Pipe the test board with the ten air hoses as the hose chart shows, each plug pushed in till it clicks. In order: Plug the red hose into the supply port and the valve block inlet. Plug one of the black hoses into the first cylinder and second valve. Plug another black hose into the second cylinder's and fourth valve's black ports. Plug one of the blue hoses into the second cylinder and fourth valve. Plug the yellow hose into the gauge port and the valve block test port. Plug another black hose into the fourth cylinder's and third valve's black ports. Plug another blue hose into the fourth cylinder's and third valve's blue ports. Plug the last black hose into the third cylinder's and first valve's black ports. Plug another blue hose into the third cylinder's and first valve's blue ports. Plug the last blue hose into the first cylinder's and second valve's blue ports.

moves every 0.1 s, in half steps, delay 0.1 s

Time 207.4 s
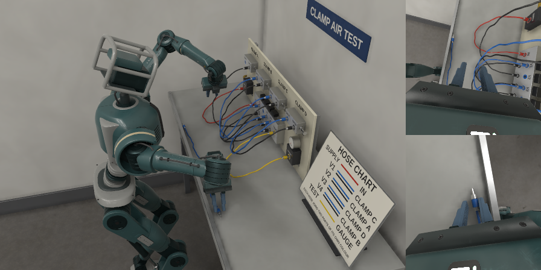C535 R508805548511586451403497475024e505720510 L502740675489587549597500522032e454680698

hold
hold
R498502501500500500475
R497500500
hold
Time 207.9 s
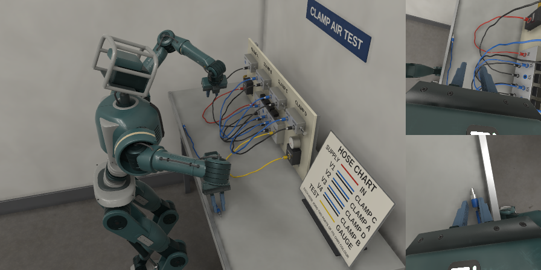C535 R508805548513586452403501475020e505720510 L502740675489587549597500522032e454680698

hold
R502498499
hold
R500500500
hold
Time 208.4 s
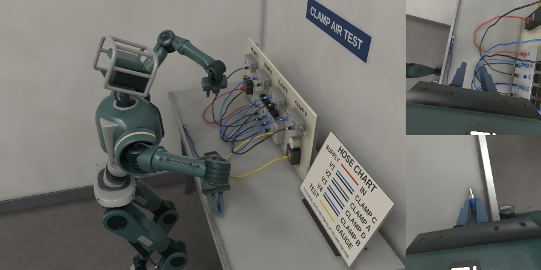C535 R508805547513587452403500475014e504719509 L502740675489587549597500522032e454680698

hold
hold
R500490497
R502478493 L500502500
R503466485 L495510496
R505464474 L488524491
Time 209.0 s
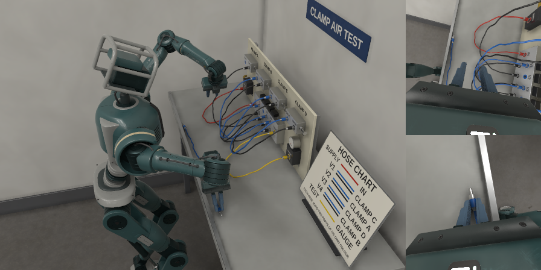C535 R508802547513587452403500475014e504718508 L502740675489587549597500522032e454680698

R506474459500502500500 L476550486
R508488448 L467572480
R509496443e456516440 L462582477
R508498438e451522437 L459586474e520522497
R508498438500502500500e446520441 L459586474e525522493
